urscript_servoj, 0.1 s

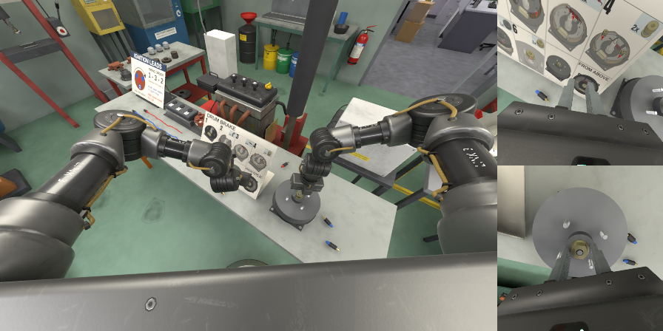R joints 85 33 -118 113 -63 -15 -4, 427 -239 143, 0 0 -100, -17 -99 0, 38. L joints 79 9 -111 108 -57 -56 -22, 514 6 186, 60 -23 -76, -36 -93 -1, 22. Torso joints 897. Base. Camera 123 -4 783, 59 -3 -81, -5 -100 0
servoj([1.4795, 0.5771, -2.0604, 1.9651, -1.0927, -0.2693, -0.0623]) # right
rq_move(167) # right
servoj([1.3705, 0.1508, -1.9379, 1.8818, -0.9980, -0.9839, -0.3838]) # left
rq_move(204) # left
set_torso([0.897])
set_base([0.000, 0.000, 0.0000])

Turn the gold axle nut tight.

servoj([1.4984, 0.5662, -2.0959, 1.9647, -1.0643, -0.2626, -0.5590]) # right
servoj([1.3700, 0.1510, -1.9384, 1.8812, -0.9959, -0.9842, -0.3853]) # left
set_base([0.000, 0.000, -0.0004])
